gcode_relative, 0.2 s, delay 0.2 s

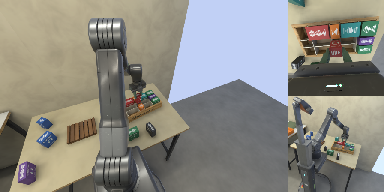R 490 -274 160, 0 0 -100, 9 -100 0, 37. Base. Camera -95 -38 769, 64 -32 -70, -44 -90 0

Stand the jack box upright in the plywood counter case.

G91 G1 X0.2 Y-0.1 Z-10.1 A0.0 B0.0 C0.0 S35.0
